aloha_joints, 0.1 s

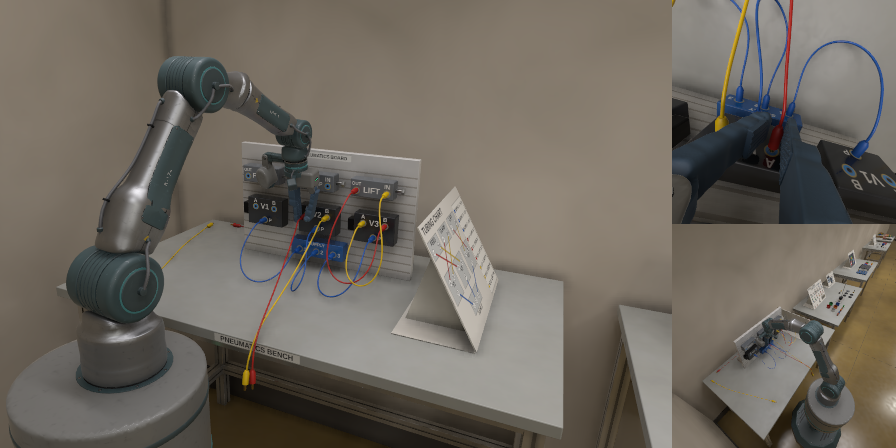R joints 2 27 89 2 54 -7, 649 -16 166, 16 2 -99, -7 100 1, 18. Torso joints 75. Base. Camera -523 -722 593, 85 43 -31, 46 -89 3
[0.036, 0.478, 1.552, 0.029, 0.944, -0.122, 0.20, 0.075, 0.000, 0.000, 0.000]

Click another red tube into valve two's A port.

[0.038, 0.440, 1.646, 0.047, 0.797, -0.138, 0.20, 0.075, 0.000, 0.000, 0.000]
